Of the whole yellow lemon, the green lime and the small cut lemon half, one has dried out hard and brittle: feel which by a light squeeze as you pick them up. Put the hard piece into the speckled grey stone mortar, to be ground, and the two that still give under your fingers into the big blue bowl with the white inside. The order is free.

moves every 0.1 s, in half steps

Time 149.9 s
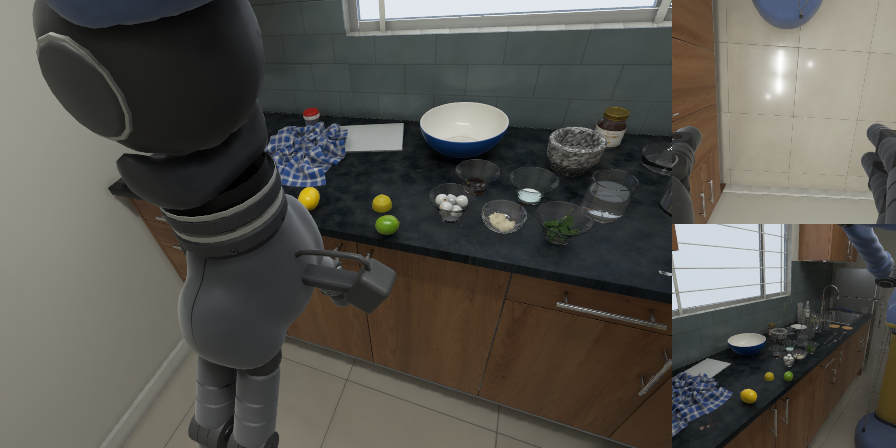C541 R482575288500600500460499408152t500408677i515590678m485590678e558460362

R501498497t500501500i500499500m500499500
R505502509t500509500i500491500m500491500
R509506531500498500500t500512500i500488500m500488500
R515514558500494500500t500511499i500489499m500489499
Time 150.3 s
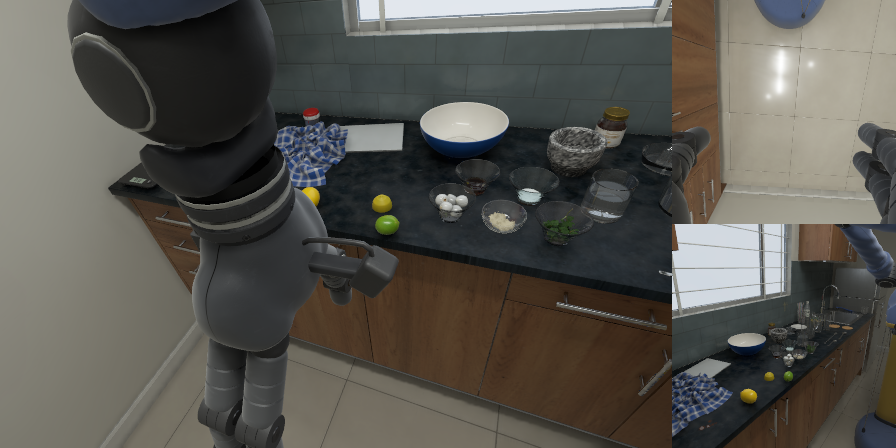C541 R483576293500600499461499408139t500418677i515580679m485580679e559461364

R521522582500490500500t500508499i500490499m500490499e540516553
R525526593500488500500t500507500i500489500m500489500e546516558
R524524596500488500500t500506500i500488500m500488500e549518559
R524524596502488499500t500506500i500488500m500488500e548520557
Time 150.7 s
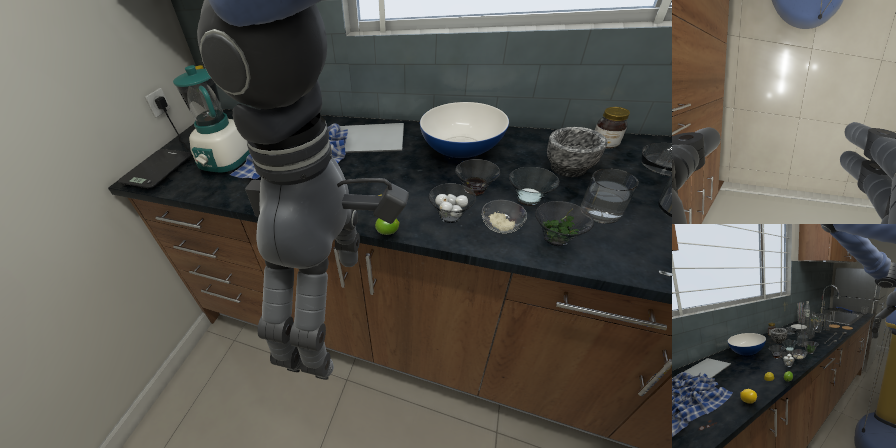C541 R488582314500600499469499405116t500427677i515566678m485566678e569464377

R524526596502486499500t500507500i500488500m500488500e549522553
R524526596502486499500t500508500i500488500m500488500e550520550
R524526596502486499500t500508500i500488500m500488500e552522551
R524524596503484501500t500509500i500488500m500488500e551522548
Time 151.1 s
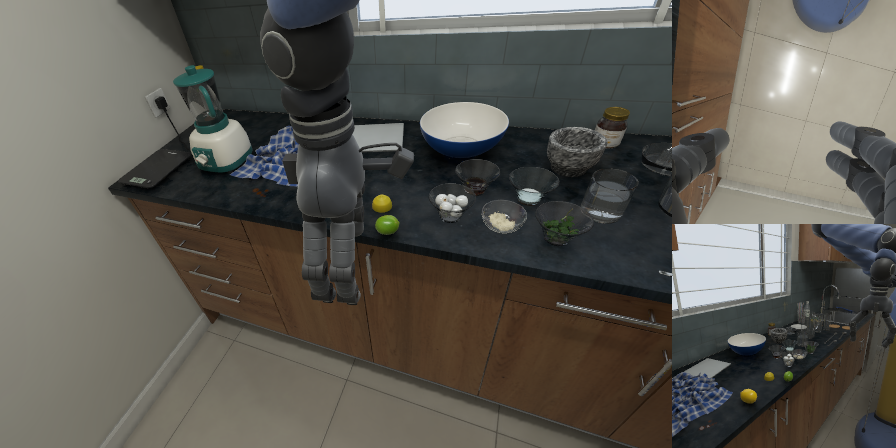C541 R493588335500600499480499402093t500436677i515552678m485552678e580468388

R524524597503484501500t500509500i500488500m500488500e550522544
R524524597502484499500t500510500i500495500m500495500e548520540
R522524596500484500500t500510500i500495500m500495500e547522536
R522524596500484500500t500510500i500496500m500496500e544524535
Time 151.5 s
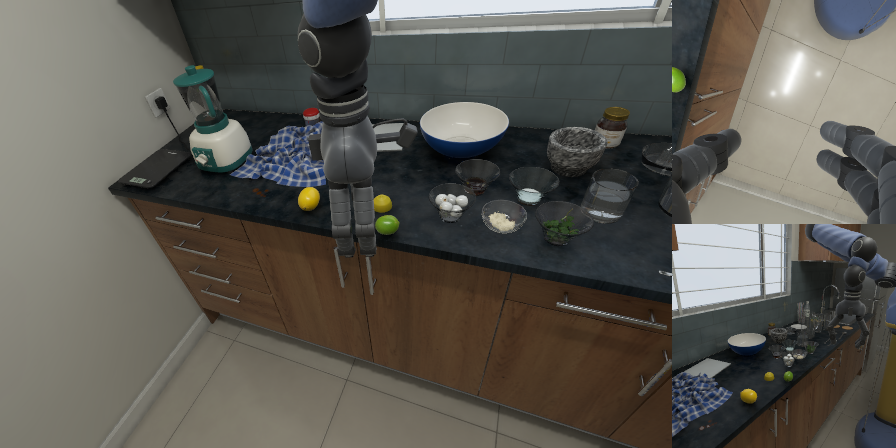C541 R498595357500600499492499400073t500448677i515543678m485543678e592472397

R524526596502484499500t500512500e544524533
R524528596503484501500t500504500i500496500m500496500e541524530
R523530594503482501500t500512498i500488498m500488498e538526529
R523530594503484501500t500503500i500498500m500498500e535526526
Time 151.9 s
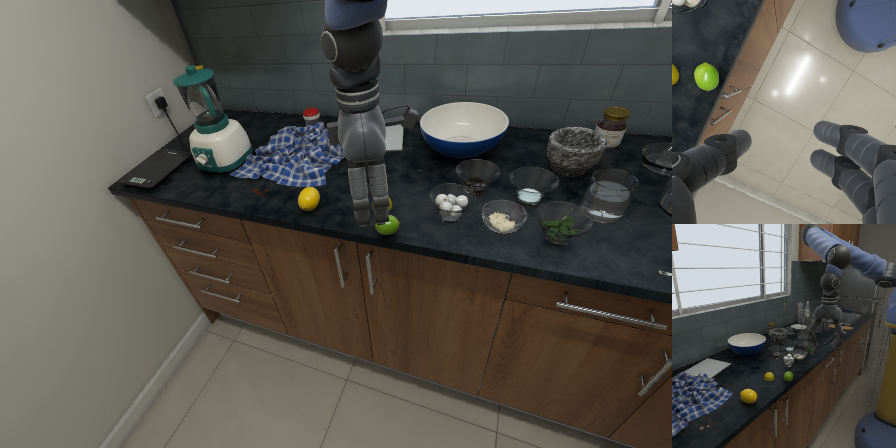C541 R503601378500600499505499400053t500460676i515535677m485535677e601477403

R523534594502484499500i500502500m500502500e533548533
R522538592502486499500i500506501m500506501e532560535
R524542591502486499500e527550528
R521546588503486501500e525542523
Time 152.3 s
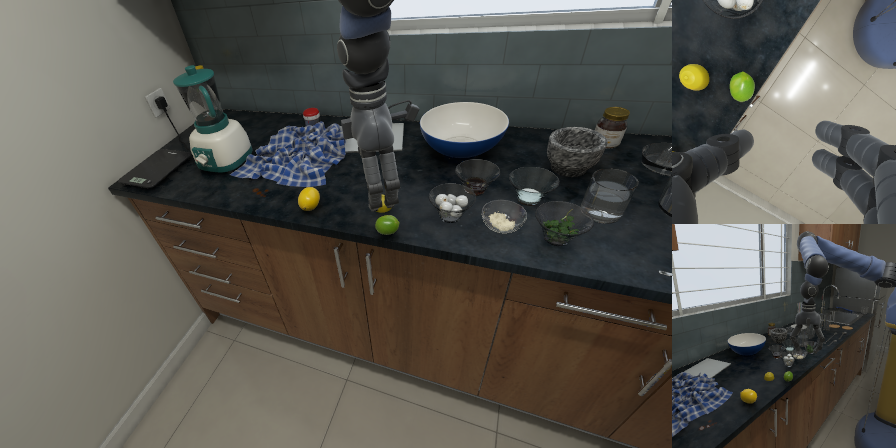C541 R507611399500600499516499401058t500459677i515540678m485540678e608486410

R520548584501486502500e524556525
R520554580501488502500e517560524
R521562575503490501500e511556519
R515554558503492501500e506560517
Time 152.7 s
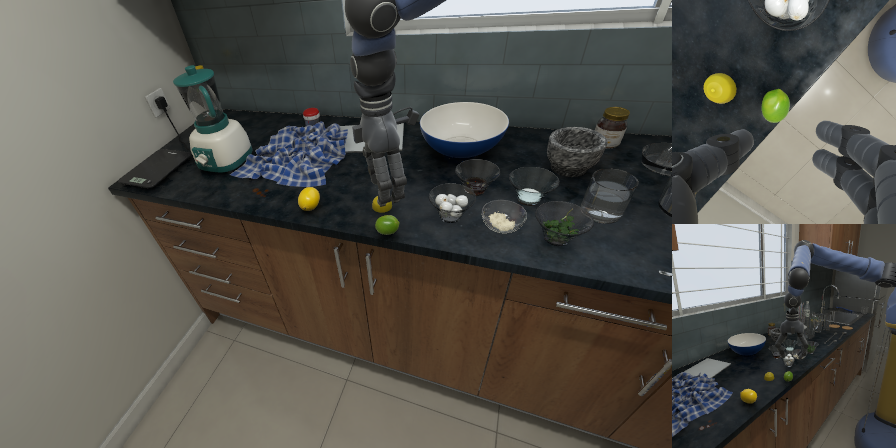C541 R511624416500600499525499403058t500459677i515540678m485540678e613497414

R510540539e505552513
R506522517503498501500
R503506503
hold
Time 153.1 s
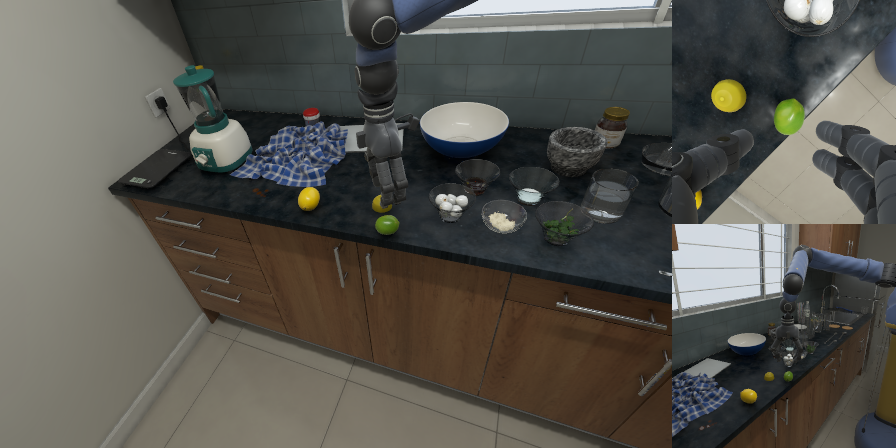C541 R512628420500600500526500403058t500459677i515540678m485540678e614503416

R501496496500500500500
R501498497
hold
hold
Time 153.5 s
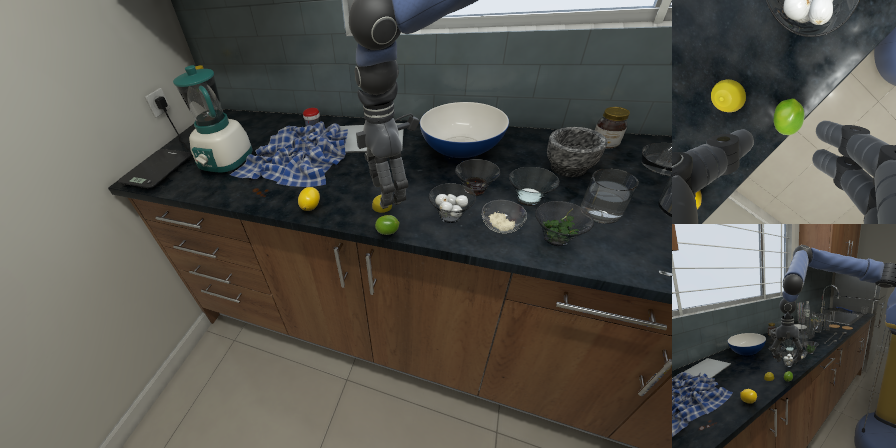C541 R512628420500600500526500404058t500459677i515540678m485540678e614503416

hold
R502492495
R502492493
hold
hold
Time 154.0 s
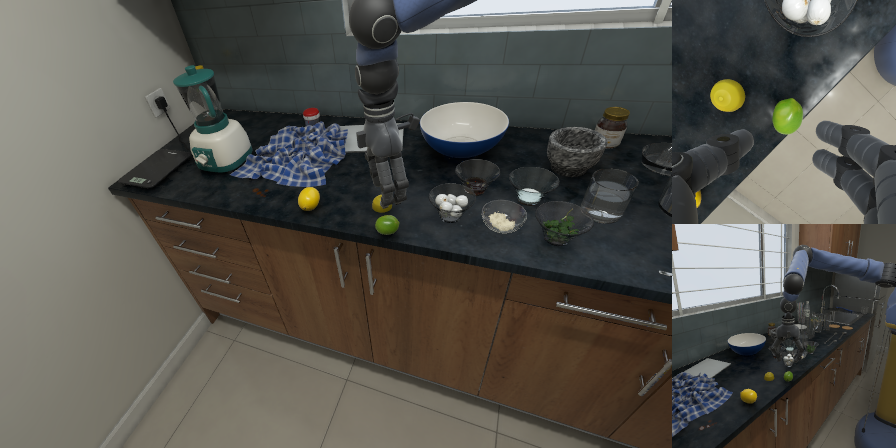C541 R512628420500600500526500403058t500459677i515540678m485540678e614503416

hold
R501512497500506500500
R501530497500512500500
R501546497500518500500
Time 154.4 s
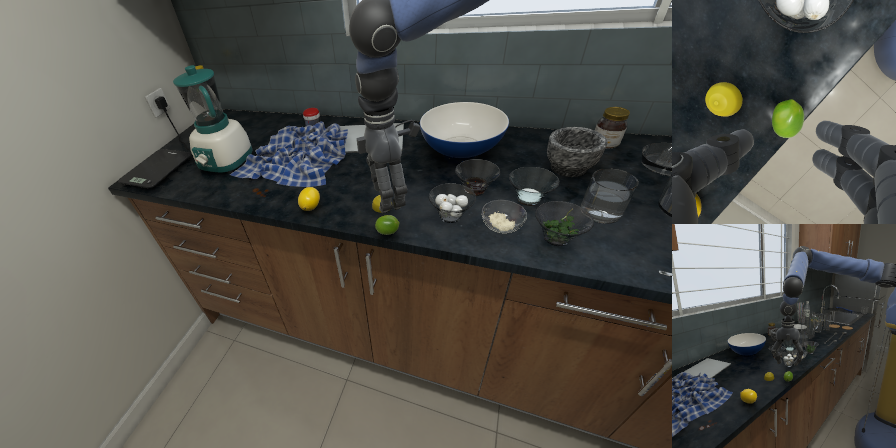C541 R512633420500600500521500402058t500459677i515540678m485540678e614505416

R501552497500522500500
R501552497500520500500
R501546497501514502500
R502546495
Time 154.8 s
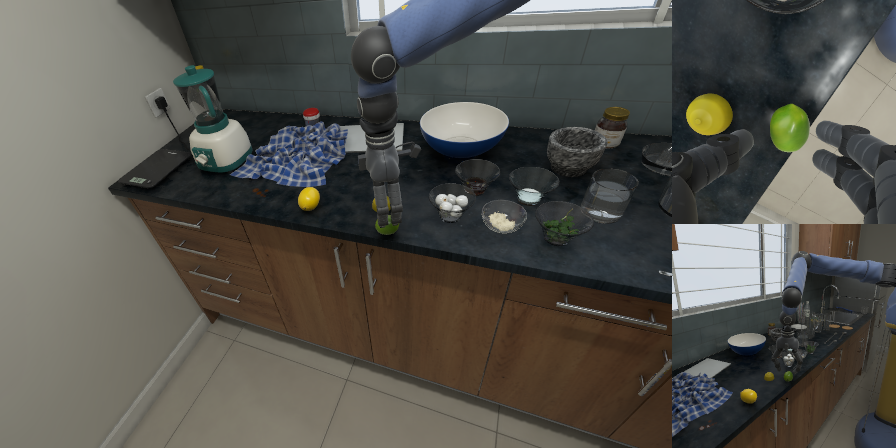C541 R512644420500600500508500400059t500459677i515540678m485540678e612512417

R502550495e491548503
R501542497e492544503
R501530497e492530501
R501512497e491516499
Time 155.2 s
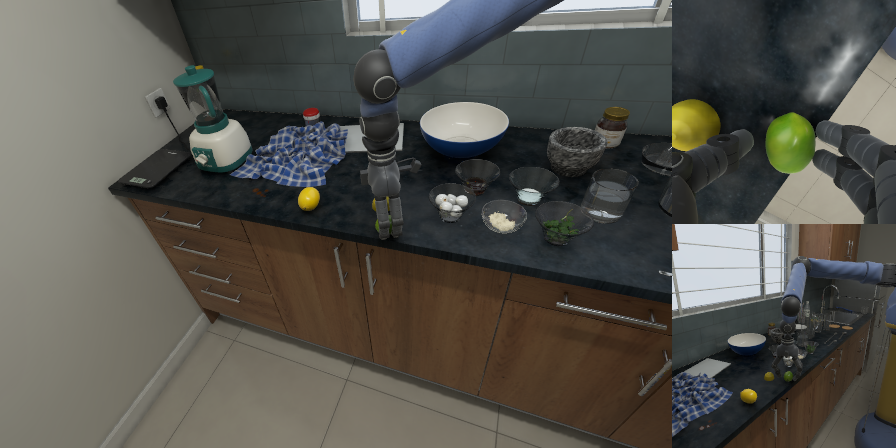C541 R512653420500600500508500400059t500459677i515540678m485540678e611519418

Re496508499
hold
hold
Rt500504500i500496500m500496500
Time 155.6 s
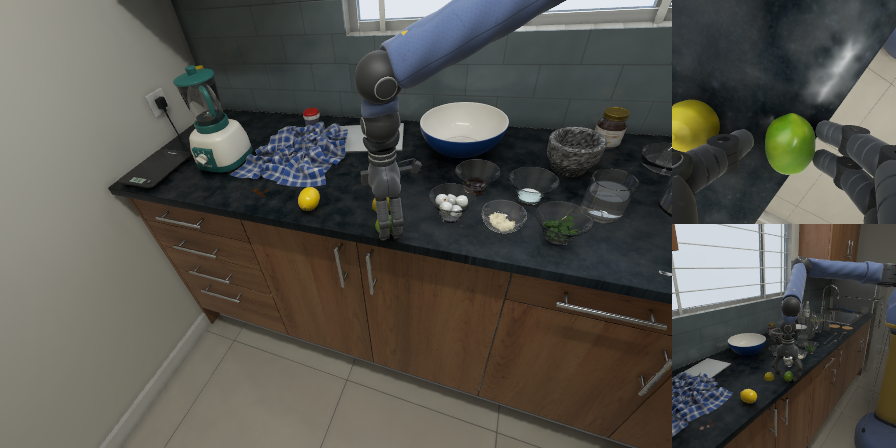C541 R513653420500600500508500400058t500459677i515540678m485540678e611519418

Rt500505500i500495500m500495500
Rt500505500i500495500m500495500
Rt500505500i500495500m500495500
Rt500505500i500495500m500495500
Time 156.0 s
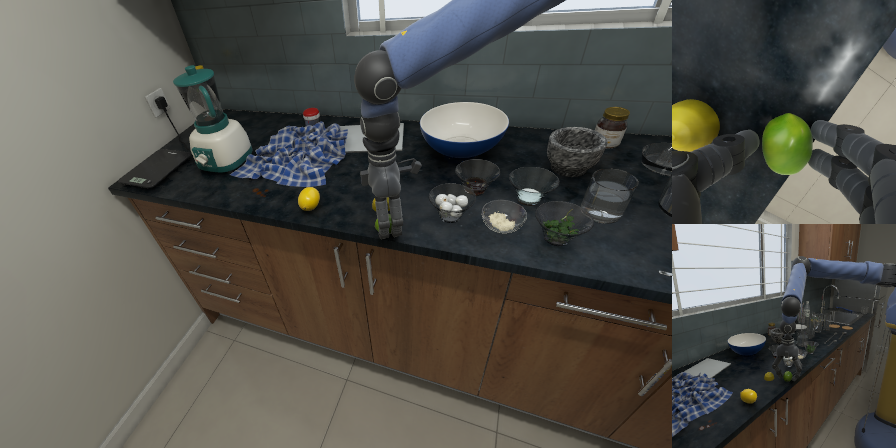C541 R513653420500600500508500400046t500465677i515534678m485534678e611519418

Rt500506500i500495500m500495500
Rt500506500i500495500m500495500
Ri500494500m500494500
Rt500501499
Rt500503499i500498499m500498499
Rt500506499i500496499m500496499
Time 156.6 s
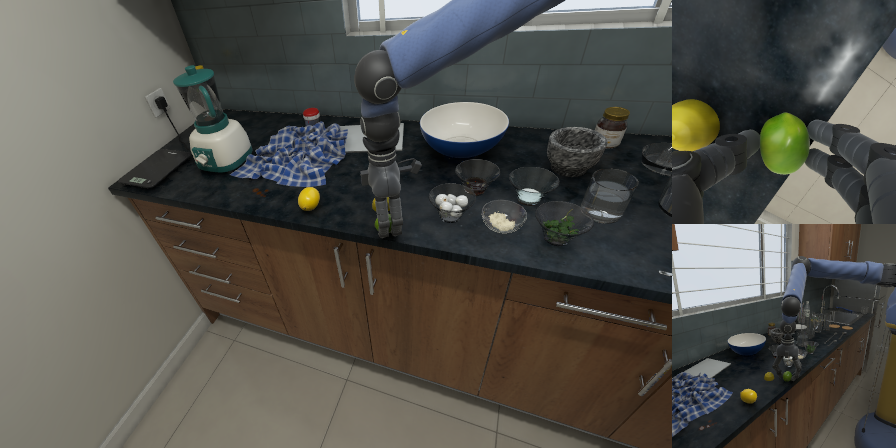C541 R513653420500600500508500400043t500466677i515532679m485532679e611519418

Rt500507499i500497499m500497499
hold
hold
Rt500508498i500494499m500494499
Rt500511497i500492498m500492498
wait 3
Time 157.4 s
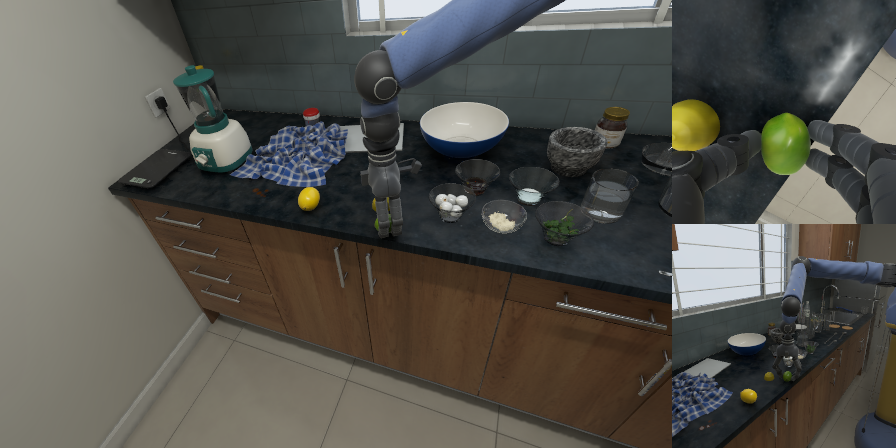C541 R513653420500600500508500400041t500468677i515532678m485531678e611519418

R501474497
R501446497
R501416497
R504398499
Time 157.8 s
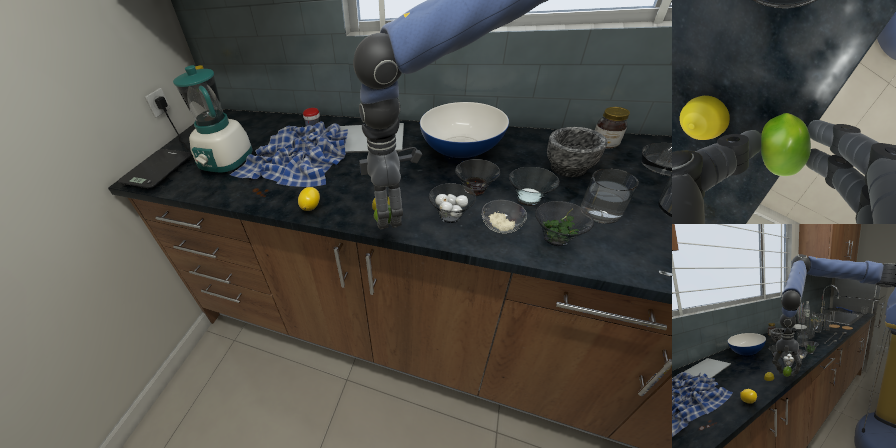C541 R513643420499600500508500400041t500468677i515532678m485531678e614515418

R514392510e516456498
R525398523
R542418545
R558442560
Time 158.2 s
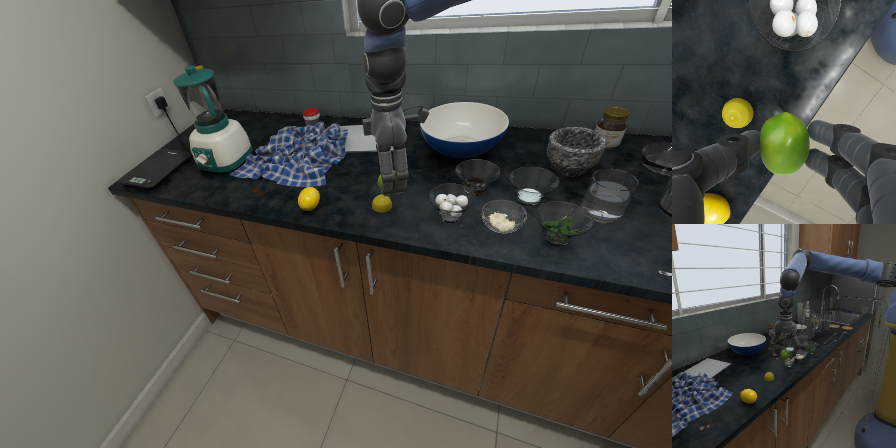C541 R517623426499600500508500400041t500468677i515532678m485531678e623507419

R569468573
R570484577e550502508
R571494579
R570496577
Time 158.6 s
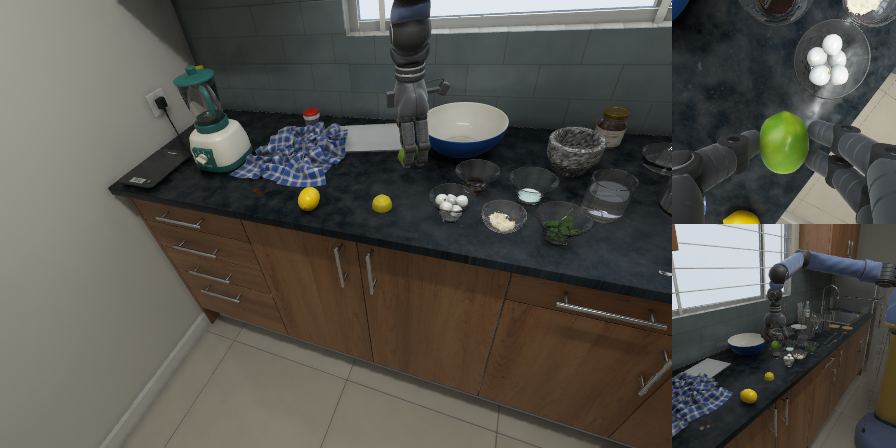C541 R532619442499600499508499400041t500468677i515532678m485531678e636507421

R574498575
R572498576e542510504
R573496578
R573496578
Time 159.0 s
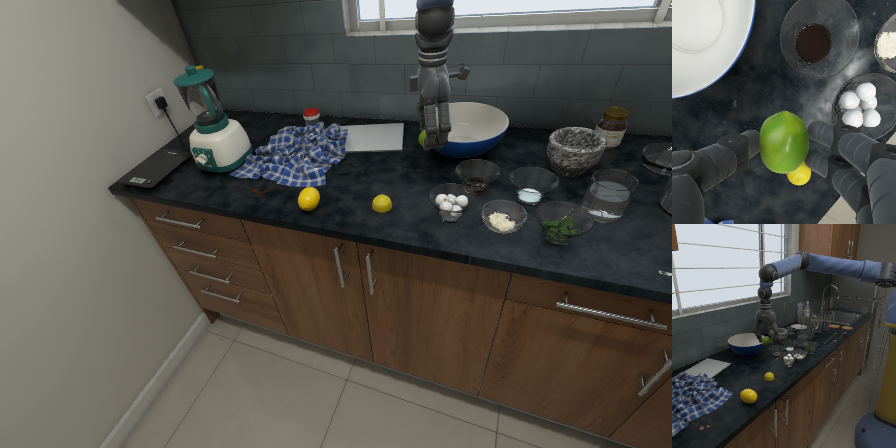C541 R548619460500600499508499400041t500468677i515532678m485531678e647509422

R572498576
R572498576
R572498576e517504500
R573498578
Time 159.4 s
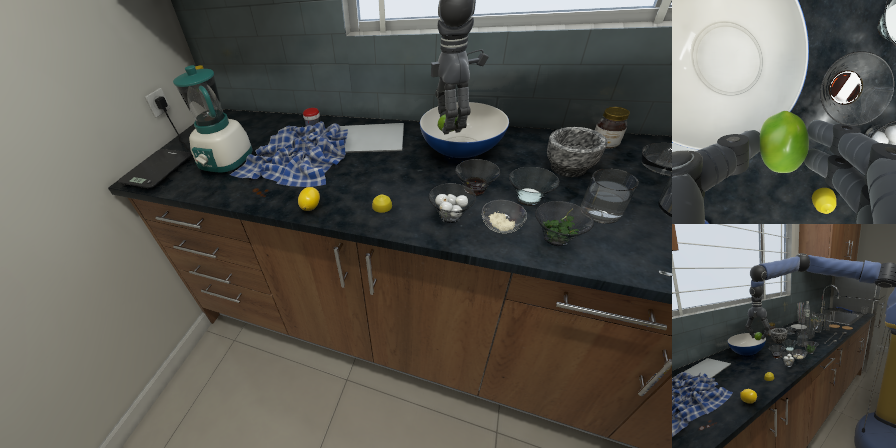C541 R563620477500600499508499400041t500468677i515532678m485531678e655512422

R570498577
R572502576
R572504576
R566504572
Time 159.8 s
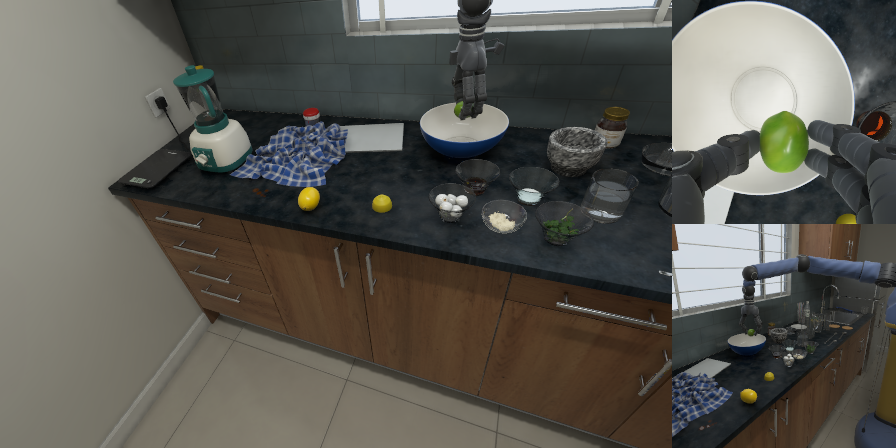C541 R579621495500600499508499400041t500469677i515532678m485531678e658514422

R551502554e481502500
R534500535
R516496515
hold
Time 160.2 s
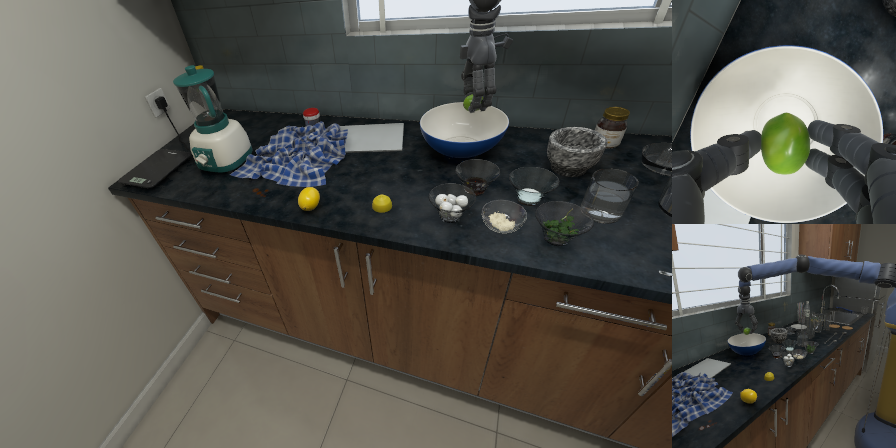C541 R587622504500600499508499400041t500469677i515532678m485531678e657514423

hold
hold
R506520494
R509548495
